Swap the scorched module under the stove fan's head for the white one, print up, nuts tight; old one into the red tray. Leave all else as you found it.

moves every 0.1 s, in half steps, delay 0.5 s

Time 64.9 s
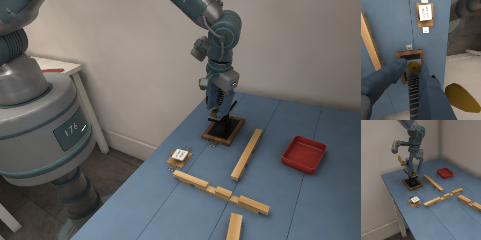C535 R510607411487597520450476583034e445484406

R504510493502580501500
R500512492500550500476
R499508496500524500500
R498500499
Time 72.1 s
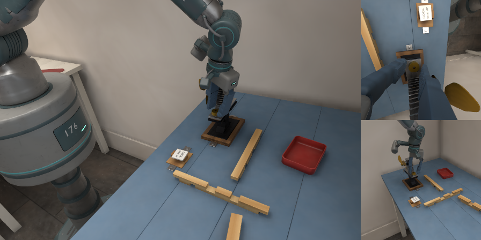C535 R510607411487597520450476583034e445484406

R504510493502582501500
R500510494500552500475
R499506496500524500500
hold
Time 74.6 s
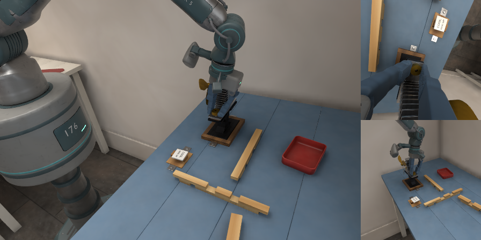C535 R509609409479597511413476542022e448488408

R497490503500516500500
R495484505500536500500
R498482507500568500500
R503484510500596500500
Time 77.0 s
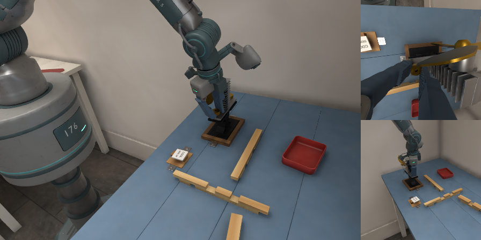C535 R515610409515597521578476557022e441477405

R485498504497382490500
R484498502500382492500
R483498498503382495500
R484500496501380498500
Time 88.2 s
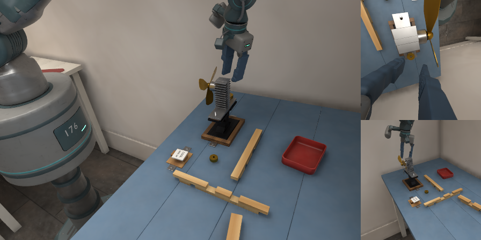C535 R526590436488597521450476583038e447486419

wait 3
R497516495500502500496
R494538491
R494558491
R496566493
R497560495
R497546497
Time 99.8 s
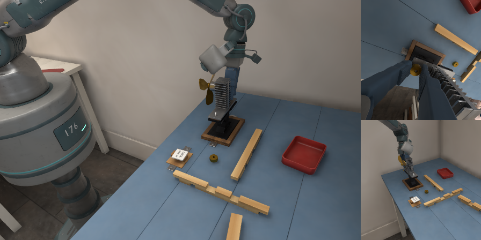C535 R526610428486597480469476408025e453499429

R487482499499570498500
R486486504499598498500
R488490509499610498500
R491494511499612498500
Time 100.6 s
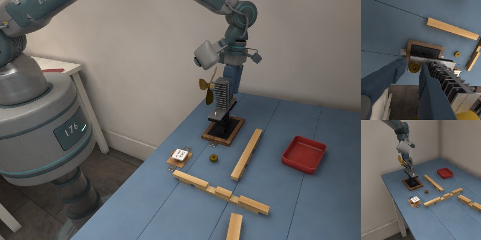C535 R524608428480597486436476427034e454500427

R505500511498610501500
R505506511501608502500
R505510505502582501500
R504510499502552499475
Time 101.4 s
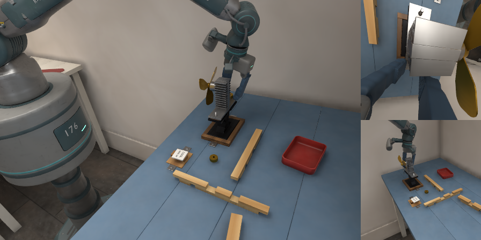C535 R524608434483597517432476570034e453497420

hold
R495500497500466500500
R492500494500432500500
R492500492501404498500
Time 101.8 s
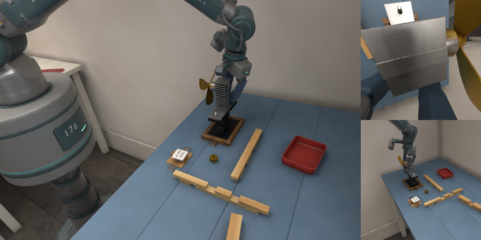C535 R525610434488597521451476584023e453496418

R491500490503388497500
R492500488505380497500
R494500487506378498500
R496500486506378498500
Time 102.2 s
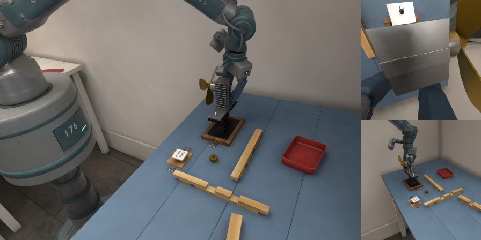C535 R525610434486597520444476579022e453497419

R499500488504378501500
R503500487502378501500
R503500489502380501500
R504500491501394502500
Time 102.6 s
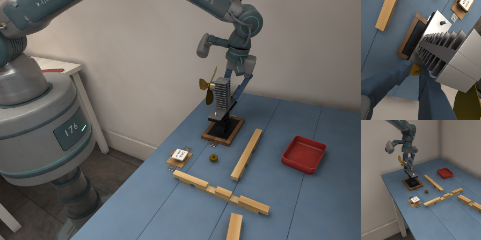C535 R524610432477597507405476519022e455502422

R503500495501414502512
R499500496501448502500
hold
hold
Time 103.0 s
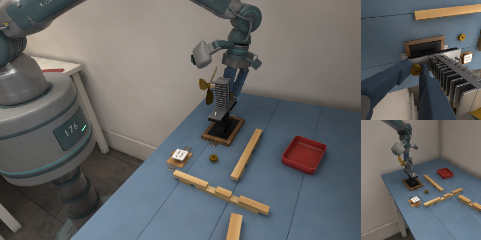C535 R524610429478597489425476438022e455503427

hold
R495490497500514500500
R493484498500534500500
R490482501499568498500
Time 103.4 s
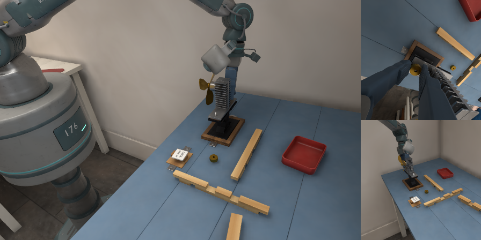C535 R526610428487597479474476406033e453499429

R487486506499596498500
R488490508499610498500
R490494509498612499500
R493496512498612501500
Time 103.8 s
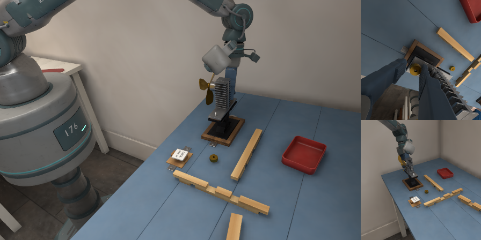C535 R526610428486597479472476407034e453499429

R493496514496612501500
R497498513496612501500
R499498513496610501500
R503500512498610501500
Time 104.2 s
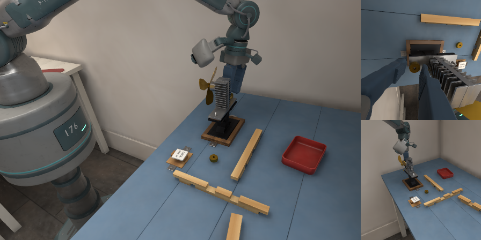C535 R524607429478597490422476442034e454500426

R505506509500608500500
R505510505500582500500
R506510500500552500476
R502506499502524499500
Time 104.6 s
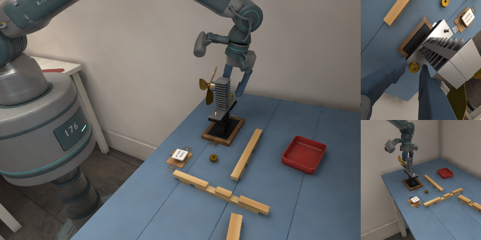C535 R523607432476597506405476518034e454500422

hold
hold
hold
R498498499500500500500
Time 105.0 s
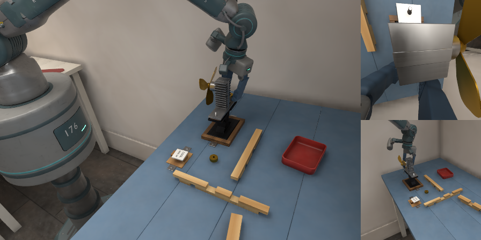C535 R525609434486597519442476578034e453496419

R498498499500494500500
R495498497500468500500
R492498494499436498500
R491498490501406498500
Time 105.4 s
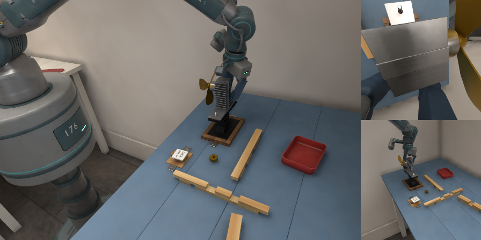C535 R525610434488597521451475584022e453496418

R491498488503388497500
R492498488503382497500
R494498487504380499500
R496498486506380498500
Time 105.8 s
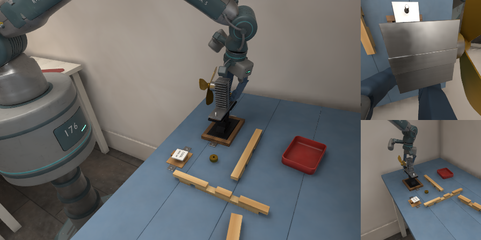C535 R525610434485597519438475575022e453497419

R501498487506380500500
R503500487504380501500
R503500489502382501500
R504498493501396502500
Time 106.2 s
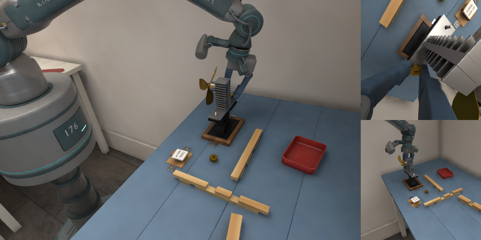C535 R524610431476597504403476507022e455502422

R503498495500416500512
R501498496500450500500
hold
hold
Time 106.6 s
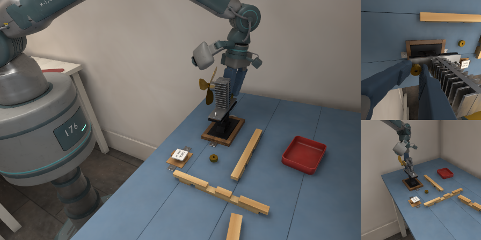C535 R525610429479597487433476429022e455503427

hold
R496498499
R496496499500502500500
R495490497500516500500
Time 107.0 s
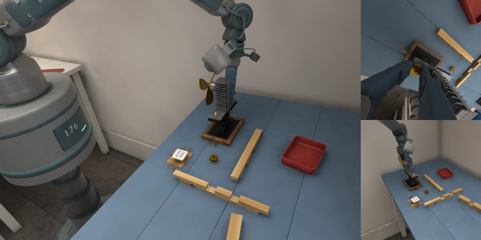C535 R526610428488597479476476406022e453499430

R493484496500536500500
R490484501500568500500
R488486508500596500500
R488490509498608499500
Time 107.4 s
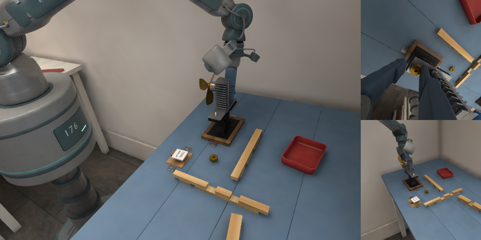C535 R526610428487597479476476406034e453498430

R488494509498612499500
R491496513498612499500
R495496514496612499500
R499496513496612501500
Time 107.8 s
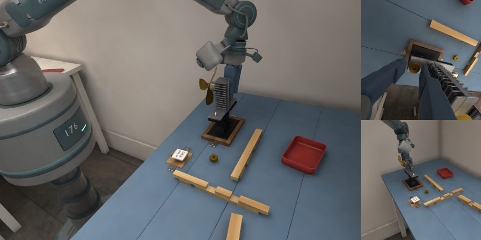C535 R524608428481597484444476421034e453499428

R501498512498610501500
R503502512498610501500
R505506509499608502500
R505510505501582502500
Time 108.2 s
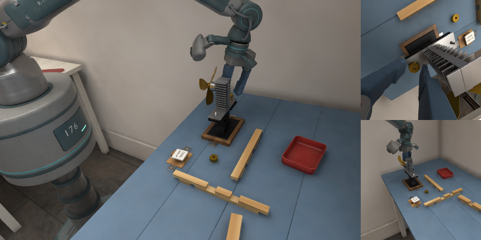C535 R523607431476597500404476488034e454501424

R504510501502552499475
R502506499501524498500
hold
hold
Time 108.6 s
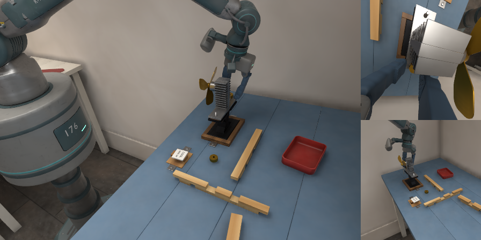C535 R524608434482597515426476563034e453498420

R498498499500500500500
hold
R498498499500494500500
R495498495500466500500
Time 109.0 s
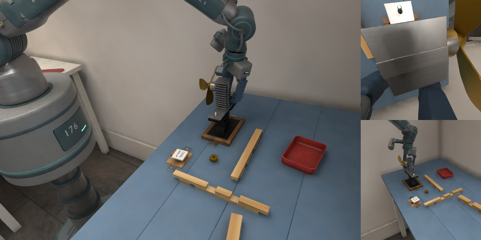C535 R525610434488597521451476584030e453496418

R492498494499436498500
R491498490501408498500
R491498488503388497500
R492498488503380497500
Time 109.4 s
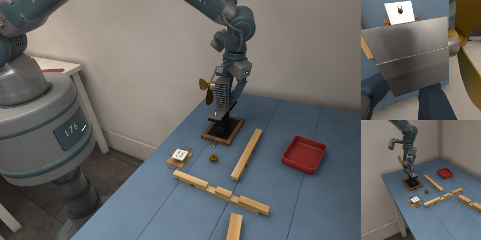C535 R525610434488597521451476583022e453496418

R494498487504380499500
R496498486506380500500
R501498487506380500500
R503498487504380501500
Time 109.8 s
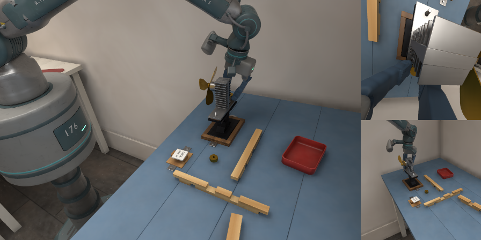C535 R524610433479597513415476548022e454500420

R505498488502382501500
R504498493501396502500
R503498495500418500512
R501498498500452500500
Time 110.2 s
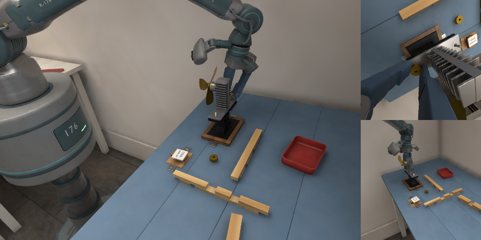C535 R524610430476597496410476464022e455503424

R498498499500482500500
hold
hold
hold
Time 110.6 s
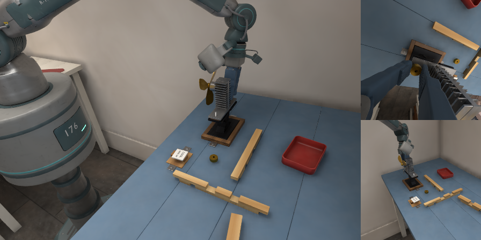C535 R526610428484597481463476410022e454501429

R495490497
R495482495
R497478495
R497482497
R498488499
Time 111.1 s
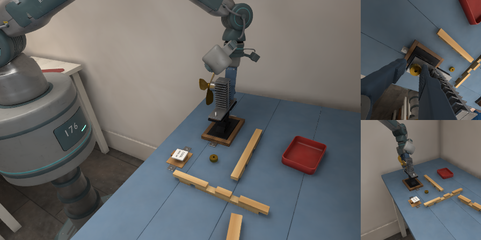C535 R526610428487597479476476406034e453499430

R498492499
hold
hold
hold
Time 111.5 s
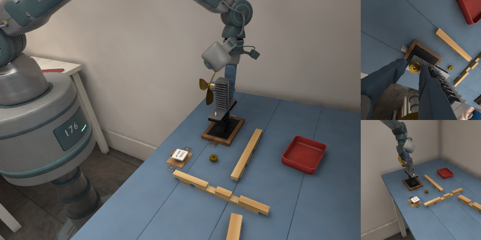C535 R526607427487597479476476406034e452497429

R494500500500516500500
R492502500500536500500
R490502503500568500500
R488498508500596500500
R486498510498610499500
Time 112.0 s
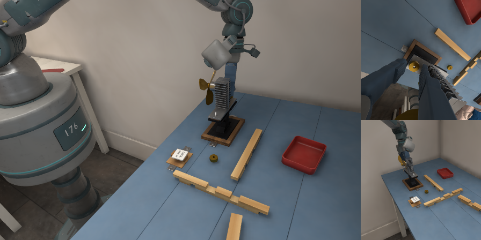C535 R526606427487597479476476406034e452496429

R489496511498612499500
R493496512498612499500
R495496514496610499500
R497498513496610501500
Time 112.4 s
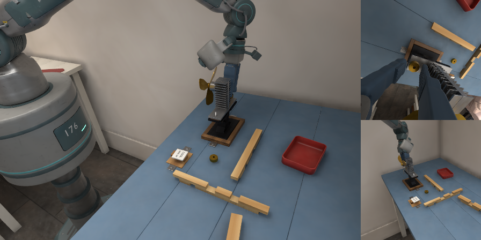C535 R525607428482597483451476416034e453498428

R501498512496612501500
R505502511498612501500
R505506511500606500500
R503510505502582501500
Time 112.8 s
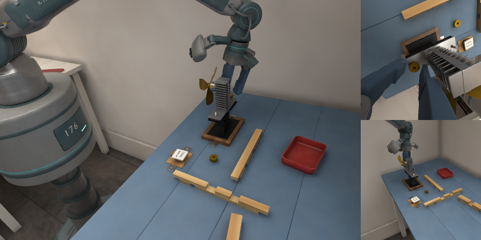C535 R523607430476597498405476478034e454500424

R504510499502552499475
R501506498500524500500
R499500498
hold
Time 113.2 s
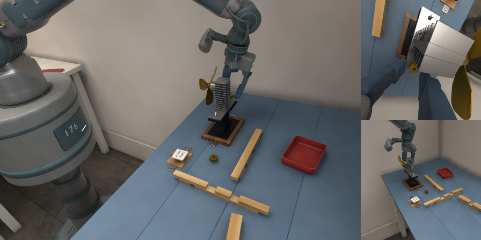C535 R524607433480597513420476555034e453498421

hold
hold
R498498499499494498500
R495498497499468498500
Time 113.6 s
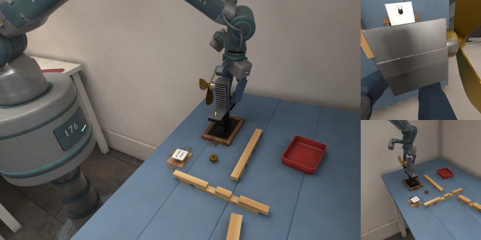C535 R525610434487597521451476583028e453496418

R492498494502436499500
R492498492502408499500
R491498490503390497500
R491498488505380497500
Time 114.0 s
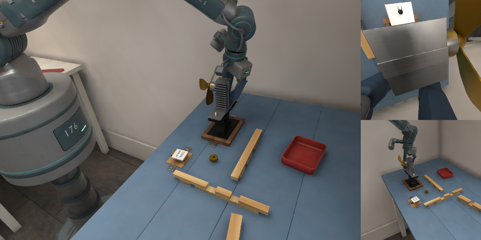C535 R525610434487597521451476583022e453496418

R492498488506378498500
R496498486504380501500
R499498488504380501500
R501498489504380501500
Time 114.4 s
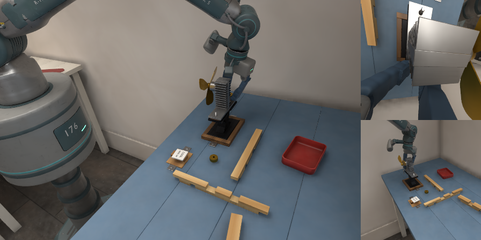C535 R524610433480597514421476556022e454500420

R504498491503382503500
R502498493501394502500
R503498495500416500512
R499498496500450500500
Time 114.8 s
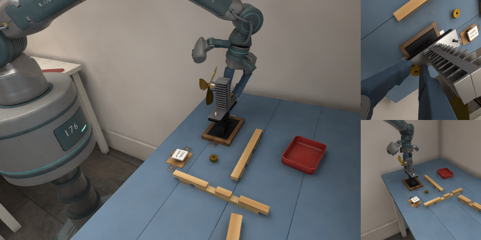C535 R524610430476597498406476475022e455503424

hold
hold
hold
hold
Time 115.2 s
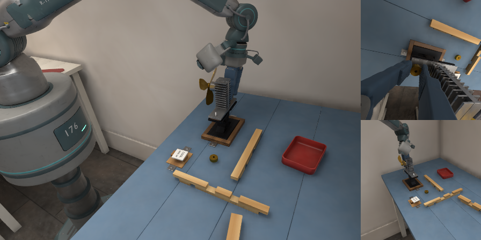C535 R525610428483597482456476414022e454500429

R496496499500502500500
R495492497500516500500
R493486496500534500500
R489482499500566500500
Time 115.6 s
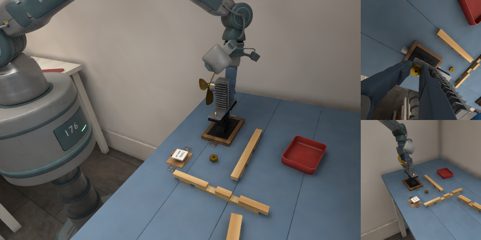C535 R526610428488597478476476406025e453498430

R487484506500596500500
R487490512499610498500
R489494511498612499500
R493496512498612499500
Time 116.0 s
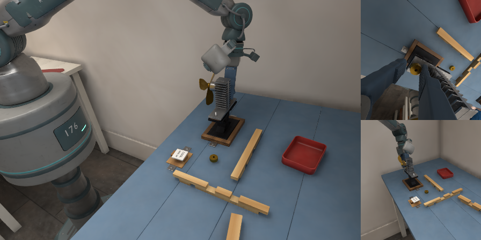C535 R525609428487597479471476407034e453498430

R495498514498612499500
R497496513496612501500
R501496512497612503500
R503502512499612502500
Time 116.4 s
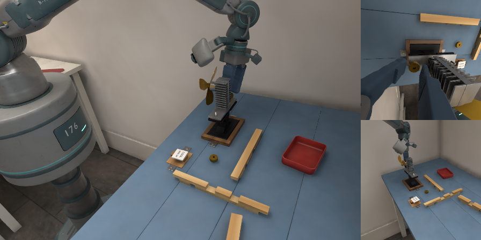C535 R523607429478597490423476442034e454500426

R505506509500606500500
R505510505500580500500
R504510501500552500475
R501508498500524500500
